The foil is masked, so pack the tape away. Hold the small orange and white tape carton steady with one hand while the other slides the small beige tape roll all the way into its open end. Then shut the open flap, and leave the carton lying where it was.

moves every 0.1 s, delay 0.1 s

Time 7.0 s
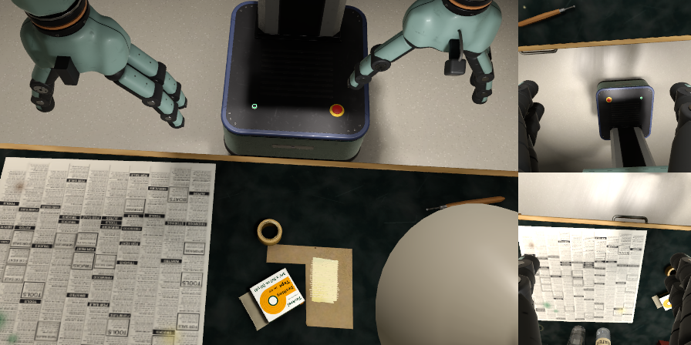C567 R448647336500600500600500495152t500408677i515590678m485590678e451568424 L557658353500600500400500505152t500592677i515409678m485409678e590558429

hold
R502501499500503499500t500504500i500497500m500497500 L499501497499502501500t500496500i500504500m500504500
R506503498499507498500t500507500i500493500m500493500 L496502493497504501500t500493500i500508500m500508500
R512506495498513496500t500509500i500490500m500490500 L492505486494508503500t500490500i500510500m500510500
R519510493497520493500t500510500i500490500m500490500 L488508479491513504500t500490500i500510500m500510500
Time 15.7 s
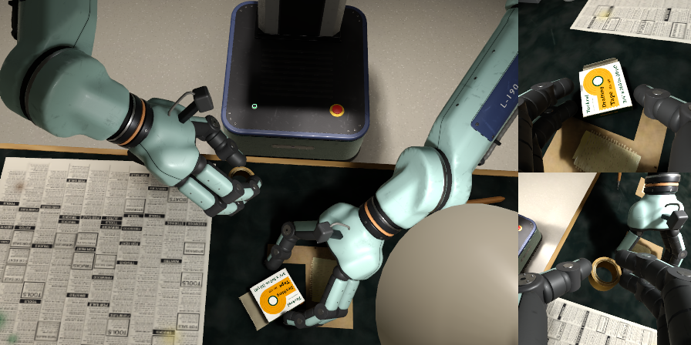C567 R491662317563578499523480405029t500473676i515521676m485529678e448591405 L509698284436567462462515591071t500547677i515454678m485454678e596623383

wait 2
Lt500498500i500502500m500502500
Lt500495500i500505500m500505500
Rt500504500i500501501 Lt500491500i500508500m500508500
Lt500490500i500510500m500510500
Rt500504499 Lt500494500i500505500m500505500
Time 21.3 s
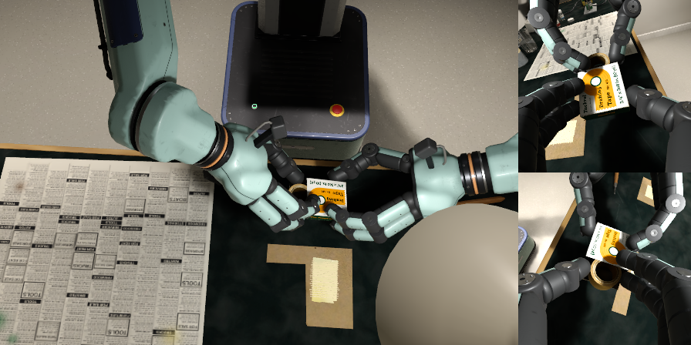C567 R513677316563578498520481404033t500471677i515523677m485530678e457594401 L529682316410544499508518598051t500537676i515467677m485460678e633632394

Rt500495500i500506500m500505500
Rt500494500i500509501m500507500
Rm500507500
Rm500503500
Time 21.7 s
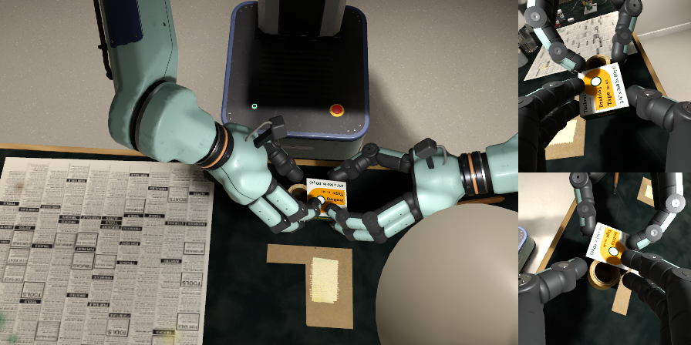C567 R513677316563578498520481404044t500466677i515530678m485535678e457594401 L529682316410544499508518598051t500537676i515467677m485460678e633632394

R498499500501501499500i500502500m500498500
R494499499503502497500m500496500
R489498497505504496500i500501500
R484498494507506494500
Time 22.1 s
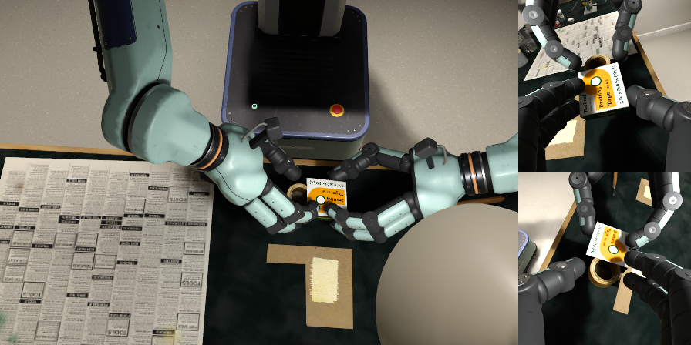C567 R511677316565576499518484403046t500465677i515533678m485534678e456595400 L529681316410544499508518598051t500537676i515467677m485460678e633632394

R482498492506505493500
R483499489503503493500
R487501487501501494500
R492502485501500494500
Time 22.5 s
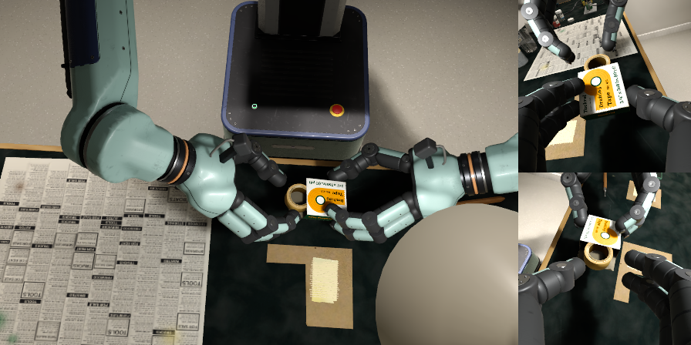C567 R504676312572570500511489401046t500465677i515533678m485533678e452602398 L529682316410544499508518598051t500537676i515467677m485460678e633632394

R498503486500500494500
R504504489500501495500
R509503493
R512503497500500499500
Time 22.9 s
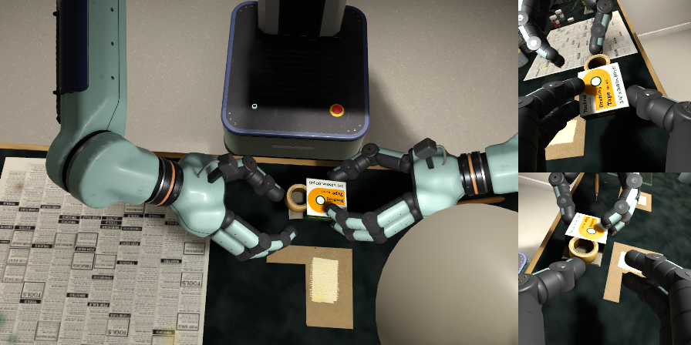C567 R504677307577564500510489401046t500465677i515533678m485533678e451612394 L529682316410544499508518598051t500537676i515467677m485460678e633632394

R513503499
R513503500
R512503501
R511503500
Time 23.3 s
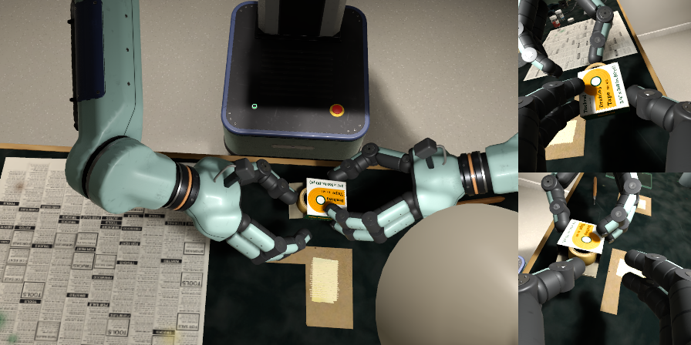C567 R510678306577564501510489401046t500465677i515533678m485533678e454614393 L529682316410544499508518598051t500537676i515467677m485460678e633632394

R508502500
R506501500
R500500501
R493498501
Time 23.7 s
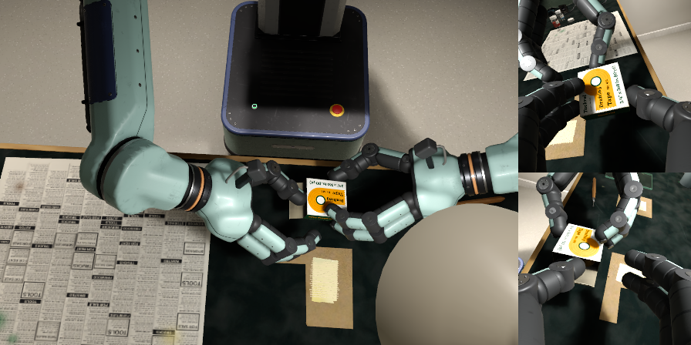C567 R513679306577564500510489401046t500465677i515533678m485533678e455614392 L529682316410544499508518598051t500537676i515467677m485460678e633632394

R484497501
R479497502
R480499502
R486503501
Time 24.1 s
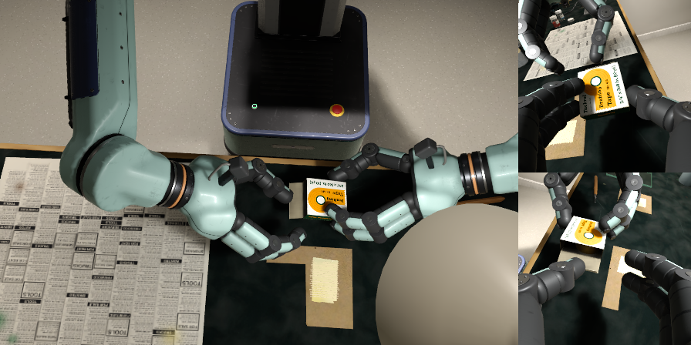C567 R506678307577564500510489401046t500465677i515533678m485533678e452613393 L529682316410544499508518598051t500537676i515467677m485460678e633632394

R492504500
hold
R499500501
hold
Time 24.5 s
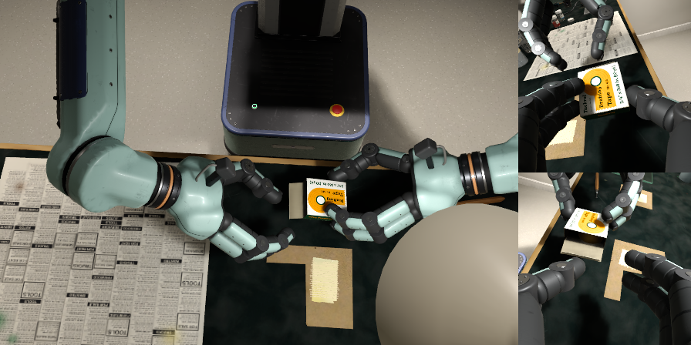C567 R503679307577564500510489401046t500465677i515533678m485533678e450614393 L529682316410544499508518598051t500537676i515467677m485460678e633632394

hold
R500504500
R500509500499500499500
R501515500
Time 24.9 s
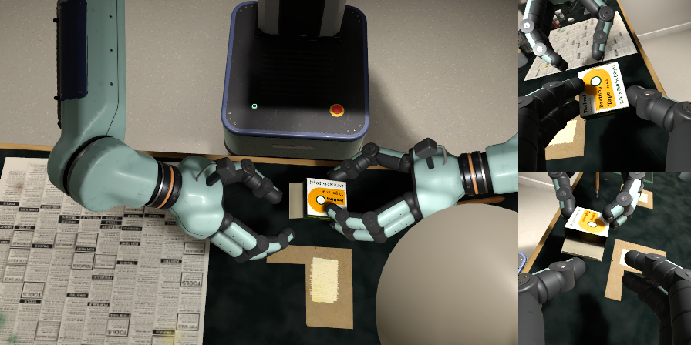C567 R503680307577564500510489401046t500465677i515533678m485533678e450614393 L529682316410544499508518598051t500537676i515467677m485460678e633632394

R503517500
R508513500e506503498
R512507500
R511499501 L500500500
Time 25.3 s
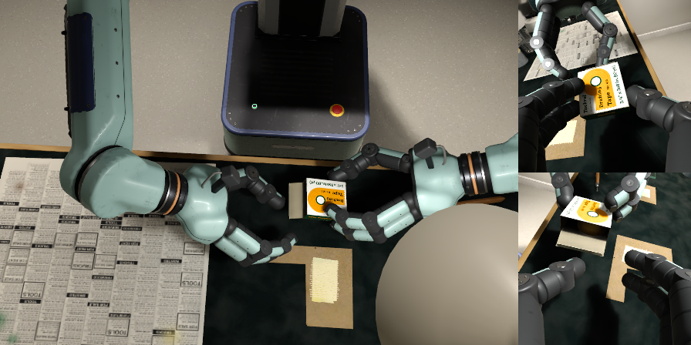C567 R505686307577563500510488401046t500465677i515533678m485533678e450616392 L529681316410544499508518598051t500537676i515467677m485460678e633632394

R507493500
R503487500
R502486500
R502486500
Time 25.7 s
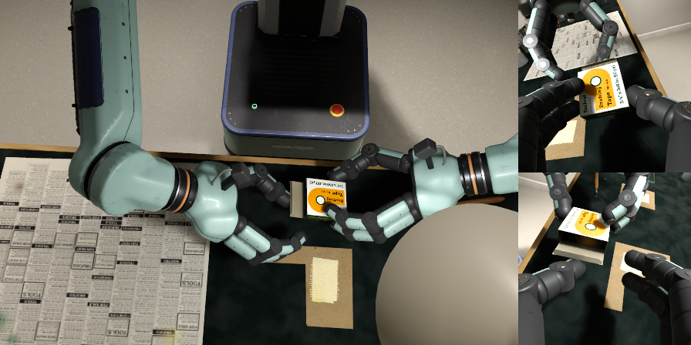C567 R508683307577563500510488401046t500465677i515533678m485533678e452614393 L529682316410544499508518598051t500537676i515467677m485460678e633632394

R503487500
R505490500
R506493500
R506495500
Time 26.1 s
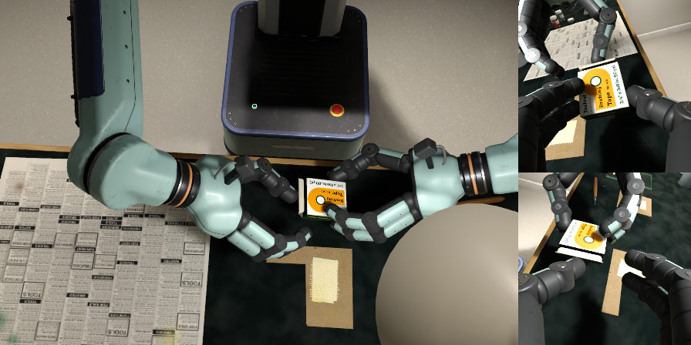C567 R510678307577563500510488401046t500465677i515533678m485533678e453612393 L529682316410544499508518598051t500537676i515467677m485460678e633632394

R505497500
hold
R500499500
R492496500
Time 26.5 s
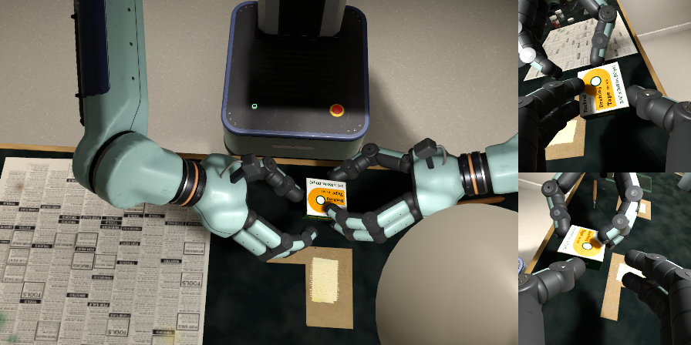C567 R511677307577563500510488401046t500465677i515533678m485533678e454611393 L529682316410544499508518598051t500537676i515467677m485460678e633632394

R484492500
R482492500
R485494500
R492497500
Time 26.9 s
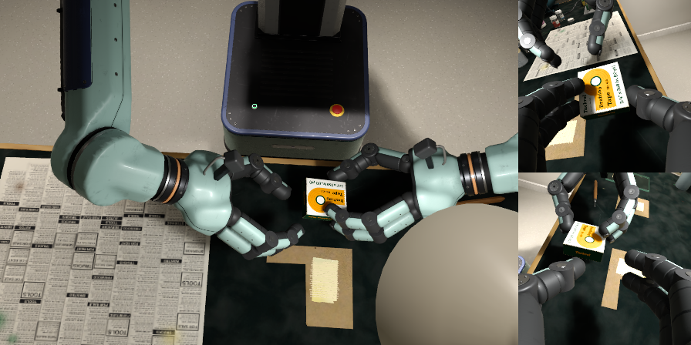C567 R506675307577563500510488401046t500465677i515533678m485533678e452611394 L529682316410544499508518598051t500537676i515467677m485460678e633632394

hold
hold
hold
hold
hold
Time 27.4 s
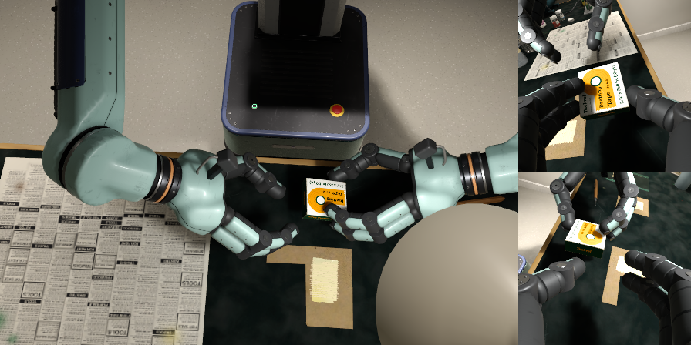C567 R504674307577563500510488401046t500465677i515533678m485533678e451611394 L529682316410544499508518598051t500537676i515467677m485460678e633632394

R497498505500502500500t500497500i500504500m500503500 L497501496500497499500
R493496510500504501500t500493500i500507500m500507500 L493502491500495498500e497499499
R488493517500505502500t500491500i500510500m500510500 L489503485500492496500e491496495
R485493522500507503500t500491500i500509500m500509500 L486505480501490495500
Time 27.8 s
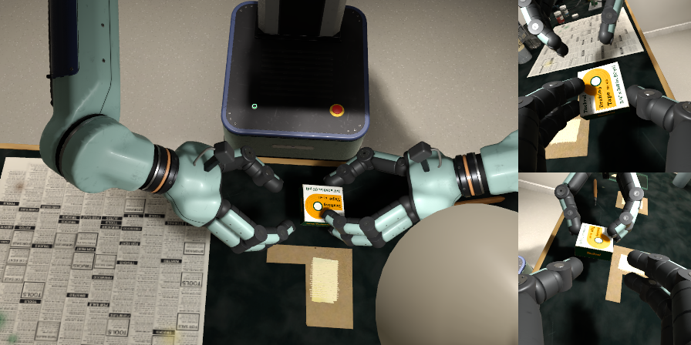C567 R503673310577564497506488401055t500460677i515538678m485538678e449606396 L528682314411546495503518598051t500537676i515467677m485460678e633632393

R483492526501508503500m500506500 L484507477501488494500
R481491529501509503500 L482508475501486493500
R479490532501510503500 L480508471501484492500
R477489535501511504500 L479508469501483492500
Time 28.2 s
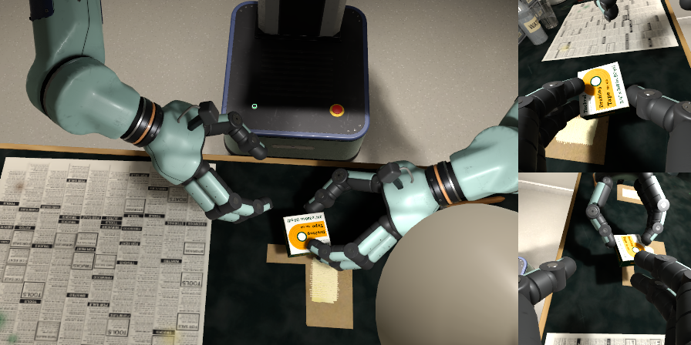C567 R495670321573567488494488401069t500453677i515545678m485545678e442589408 L521686303418554481487516598051t500537676i515467677m485460678e625628390

R477489536501512504500 L478508468501483492500
R478489535501511504500 L479509469501483492500
R478490535501511504500 L482510472501485492500
R479490533501510504500 L487512480500489494500
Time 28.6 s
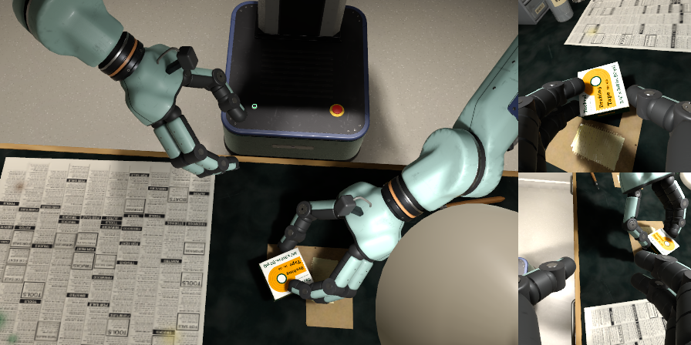C567 R486666333567570477479488403069t500453677i515545678m485545678e437572426 L513690291429562466469516594051t500537676i515467677m485460678e608620386

R482490530501509504500 L492514488499493497500
R488493521501507503500 L497515494499496498500
R493496513501504501500 L499513498500498499500
R496499505 L500509499
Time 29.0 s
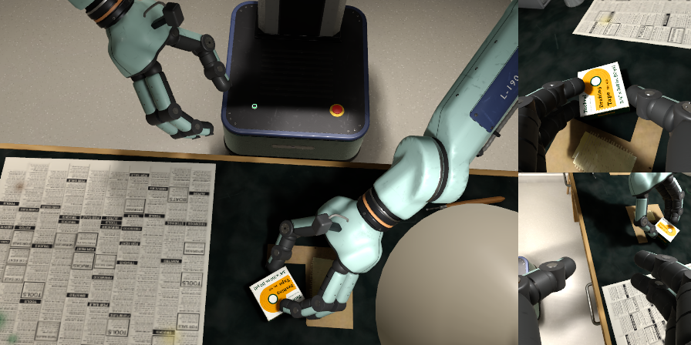C567 R478662346559574468465487407069t500453677i515545678m485545678e436562441 L509696285437566459460518590051t500537676i515467677m485460678e598620384

R498500501501500500500 L501505500
R500500500
hold
hold
hold
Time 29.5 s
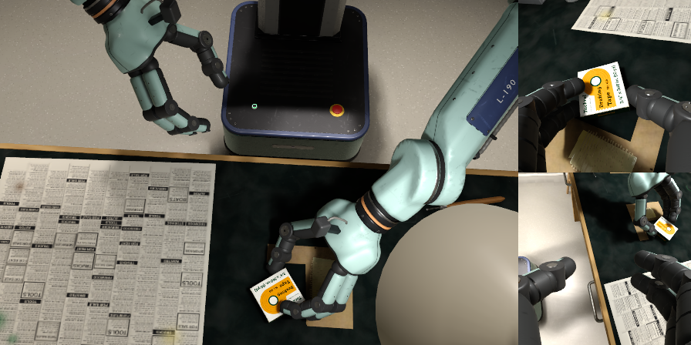C567 R478662347559574468465488407069t500453677i515545678m485545678e436561443 L509698285437566459459518590051t500537676i515467677m485460678e598621384

Lt500497500m500505499
L500500500t500499500m500501500
Lt500501500i500499500m500499500
hold
Lt500501500i500498500m500499500
Lt500501500i500498500m500499500
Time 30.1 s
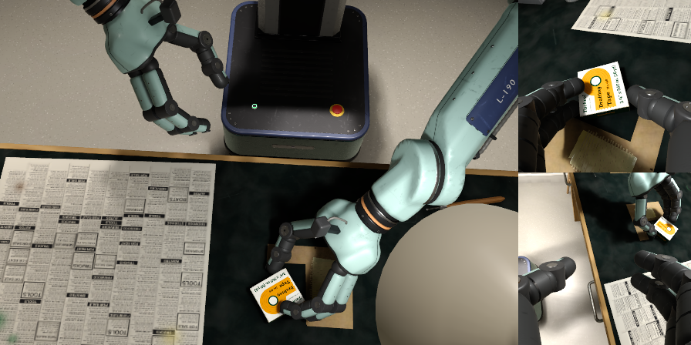C567 R478662347559574468465488407069t500453677i515545678m485545678e436561443 L509698285437566459460518590053t500538676i515467677m485459678e597621384

Lt500504500i500496500m500496500
Lt500508500i500490500m500493500
Lt500508500i500489501
Lt500506500m500497500
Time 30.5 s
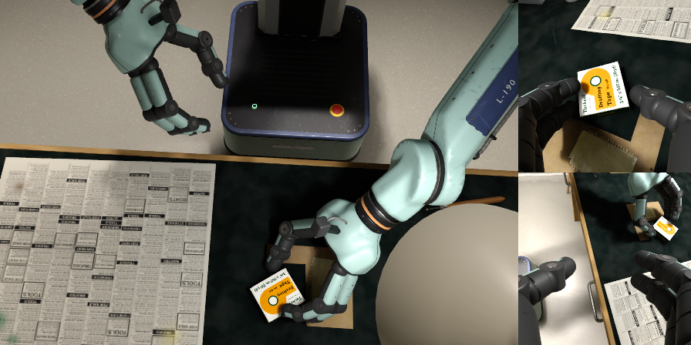C567 R478662347559574468465488407069t500453677i515545678m485545678e436561443 L509698285437566459459518590064t500544676i515460677m485454678e597621384

Lt500504500
Lt500503500m500501500
L500499500t500503501
L500497500
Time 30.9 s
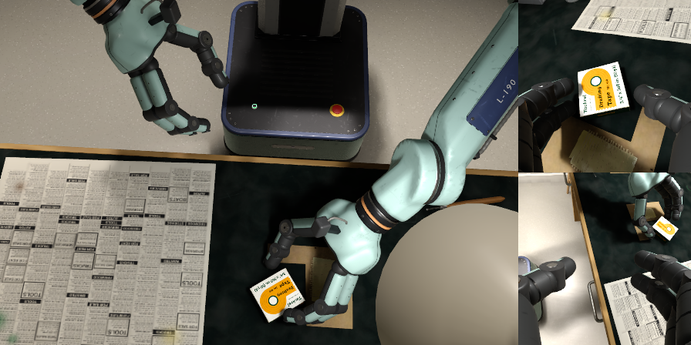C567 R478662347559574468465488407069t500453677i515545678m485545678e436561443 L509698285437566459459518590072t500547676i515454678m485452678e597621384

L501492501m500501500
L502485502t500499500
L504479503
L506475504
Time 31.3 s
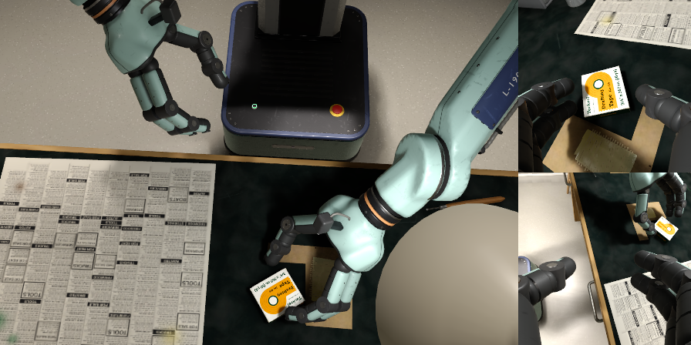C567 R478662347559574469465488407069t500453677i515545678m485545678e436561443 L510695285437566458459518590074t500550677i515454678m485453678e598618385

L509471506
L513467508
L515465509
L516465510
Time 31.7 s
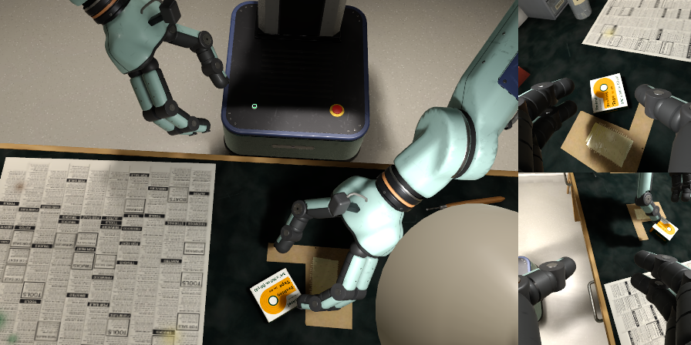C567 R478662347559574469465489407069t500453677i515545678m485545678e436561443 L514681288437566458459518590073t500549677i515454678m485453678e602609388

L515465510
L515467509e515481513
L513471508
L510479506
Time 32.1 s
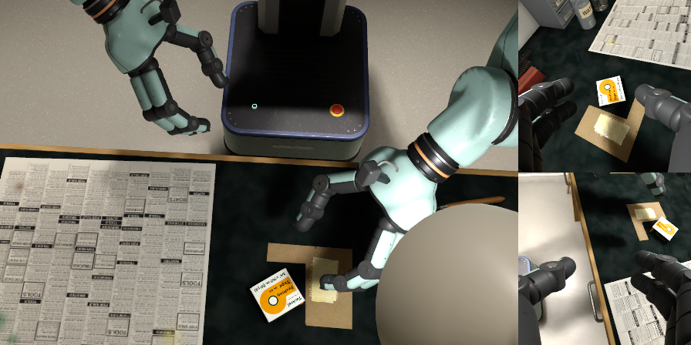C567 R478662347559574469465488407069t500453677i515545678m485545678e436561443 L520668292437566458459518590073t500549677i515454678m485453678e608599394

L505487504
hold
hold
L500500500
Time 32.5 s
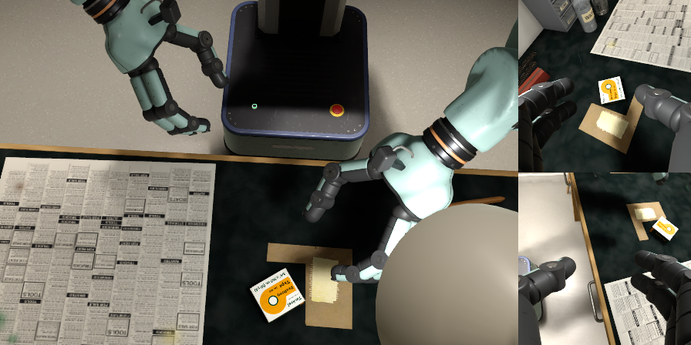C567 R478662347559574468465488407069t500453677i515545678m485545678e436561443 L523662293437566458459518590073t500549677i515454678m485453678e610595397

hold
hold
hold
hold
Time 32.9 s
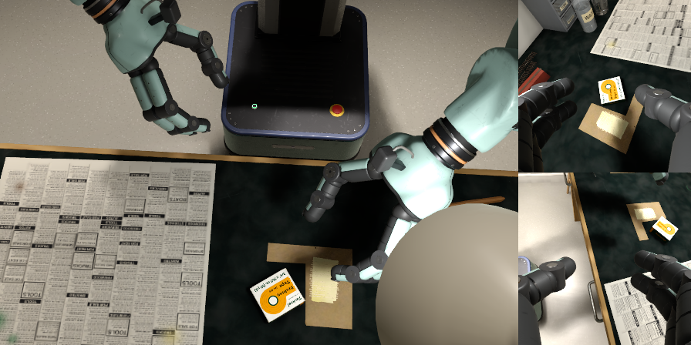C567 R478662347559574468465488407069t500453677i515545678m485545678e436561443 L523662293437566459459518590073t500549677i515454678m485453678e610595397

hold
hold
hold
hold
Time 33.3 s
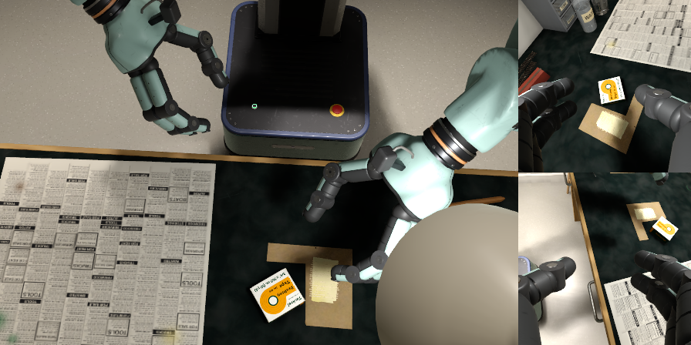C567 R478662347559574468465488407069t500453677i515545678m485545678e436561443 L523662293437566459460518590073t500549677i515454678m485453678e610595397

done
